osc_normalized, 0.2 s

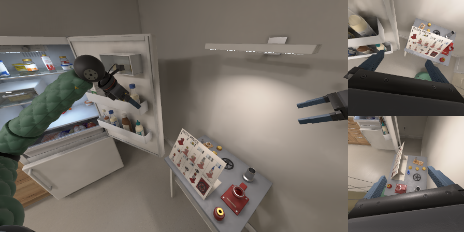R 633 -408 1446, 40 65 -64, 89 -43 12, 110. L 619 317 1438, 52 -28 -81, -56 -82 -8, 110. Base. Camera 151 10 1684, 82 17 -54, 19 -98 -1

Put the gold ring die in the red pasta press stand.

[-0.006, 0.013, 0.006, 0.000, 0.000, 0.000, -1.00, -0.005, 0.012, 0.000, 0.000, 0.000, 0.000, -1.00, 0.003, -0.011, 0.006]
